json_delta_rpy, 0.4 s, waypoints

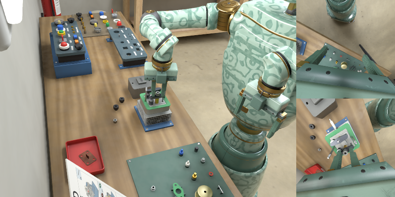R 458 -180 143, -1 -1 -100, -83 56 0, 24. L 340 137 198, 0 -1 -100, 0 100 -1, 110. Base. Camera 958 368 740, -49 -59 -65, -80 59 6

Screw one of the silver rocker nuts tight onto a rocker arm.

{"right": {"position": {"x": -0.4, "y": -0.4, "z": 1.1}, "rotation": {"roll": 0.3, "pitch": 0.1, "yaw": 46.2}}, "left": {"position": {"x": 0.0, "y": 0.1, "z": 0.0}}, "base": {"forward": 0.1, "left": 0.0, "turn_left": 0.0}}
